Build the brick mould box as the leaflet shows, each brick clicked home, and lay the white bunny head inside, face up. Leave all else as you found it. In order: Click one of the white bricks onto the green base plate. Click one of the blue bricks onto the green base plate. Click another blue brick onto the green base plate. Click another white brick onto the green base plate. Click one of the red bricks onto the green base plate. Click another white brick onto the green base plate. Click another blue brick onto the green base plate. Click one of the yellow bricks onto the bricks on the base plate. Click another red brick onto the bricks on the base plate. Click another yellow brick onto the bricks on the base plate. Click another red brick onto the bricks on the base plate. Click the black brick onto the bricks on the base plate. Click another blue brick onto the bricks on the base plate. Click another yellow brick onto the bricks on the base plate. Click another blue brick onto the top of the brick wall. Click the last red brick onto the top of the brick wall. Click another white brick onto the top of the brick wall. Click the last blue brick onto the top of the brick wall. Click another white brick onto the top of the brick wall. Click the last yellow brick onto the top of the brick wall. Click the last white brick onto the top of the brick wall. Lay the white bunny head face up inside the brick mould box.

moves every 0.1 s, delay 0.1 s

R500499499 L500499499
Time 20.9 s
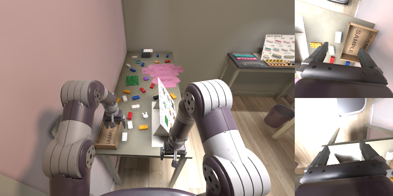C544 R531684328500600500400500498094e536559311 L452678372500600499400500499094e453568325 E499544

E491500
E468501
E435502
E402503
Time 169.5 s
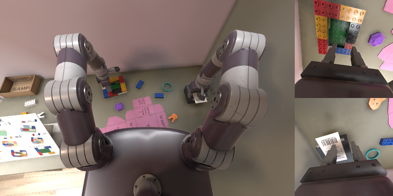C563 R571690352500600500400500494046e565570323 L435697371500600500528500404046e443580335 E500563

B505561499
B505564500
B505564500
B505562499
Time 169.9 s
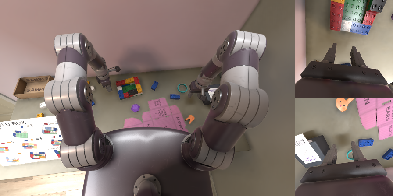C563 R572690352500600500400500494046e567570323 L436697371500600500528500404046e446579335 E500563

B505557499
B505550499
B504541499
B502531500
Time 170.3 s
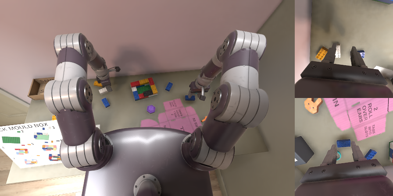C563 R573690352500600500400500494046e565570323 L437697371500600500528500404046e444579335 E500563

B501520500
hold
hold
hold
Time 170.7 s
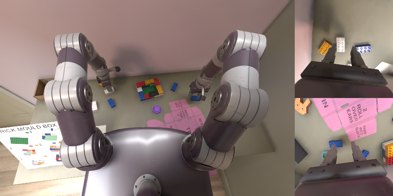C563 R573690352500600500400500494046e565570323 L437697371500600500528500404046e444579335 E500563

hold
hold
hold
hold
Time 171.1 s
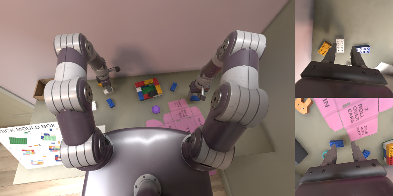C563 R572690352500600500400500494046e564570323 L437697371500600500528500404046e443580335 E500563

hold
hold
R498500501500501500500
R495501504500503500500
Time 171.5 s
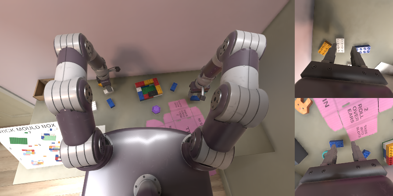C563 R572690352500600500400500494046e564570323 L436697371500600500528500404046e442579335 E500563

R489503512500507500500
R483505520500512500500
R478507526500516500500
R475508529500517500500
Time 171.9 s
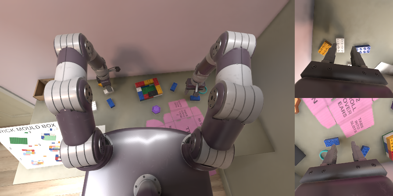C563 R566692359500600500400500508046e561572327 L436697371500600500528500404046e442579335 E500563

R473508531501518500500
R473508531501518500500
R474509530501518500500
R476510528501517501500
